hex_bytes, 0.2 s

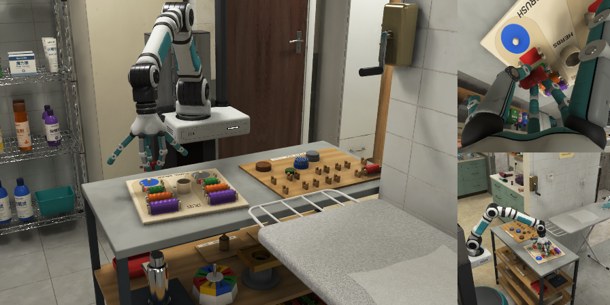R -228 504 1289, 5 99 -15, 35 -16 -92, 29, tips 0 -20 152, 112 -36 130, 13 19 150, -13 19 150, -112 -37 129. Base. Camera 598, 0 34 94, 100 0 0

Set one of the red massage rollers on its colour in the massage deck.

7E97F081A823813803E9E800800800800800800800800800800800800800800800800800800
